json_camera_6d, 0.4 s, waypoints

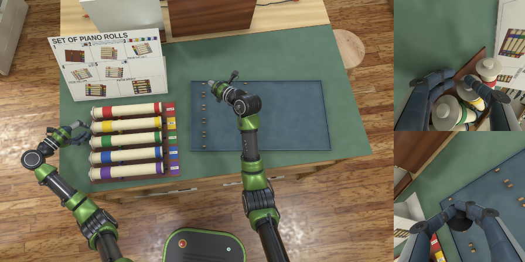R 89 -181 1169, -9 -28 96, 88 44 21, 6, tips 0 -14 144, 12 0 143, -12 18 147. L -473 -1 1221, 46 -22 86, 33 -86 -40, 17, tips 0 18 146, 12 -17 146, -12 -16 147. Base. Camera 1194, 0 -30 -95
{"right": {"position": [0.089, -0.181, 1.169], "rotation": [0.474, -0.855, -0.210, 0.876, 0.435, 0.207], "gripper": 0.006, "thumb": [0.000, -0.014, 0.144], "index": [0.012, 0.000, 0.143], "middle": [-0.012, 0.018, 0.147]}, "left": {"position": [-0.473, -0.001, 1.221], "rotation": [-0.823, -0.468, 0.323, 0.330, -0.855, -0.400], "gripper": 0.017, "thumb": [0.000, 0.018, 0.146], "index": [0.012, -0.017, 0.146], "middle": [-0.012, -0.016, 0.147]}, "base": [0.000, 0.000, 0.000]}

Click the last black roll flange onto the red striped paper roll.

{"right": {"position": [-0.043, -0.132, 1.166], "rotation": [0.755, -0.590, 0.286, 0.527, 0.806, 0.269], "gripper": 0.000, "thumb": [0.000, -0.005, 0.140], "index": [0.012, -0.002, 0.142], "middle": [-0.012, 0.004, 0.142]}, "left": {"position": [-0.488, -0.052, 1.233], "rotation": [-0.783, -0.512, 0.354, 0.475, -0.859, -0.192], "gripper": 0.017, "thumb": [0.000, 0.018, 0.146], "index": [0.012, -0.017, 0.146], "middle": [-0.012, -0.016, 0.147]}, "base": [0.000, 0.000, 0.000]}
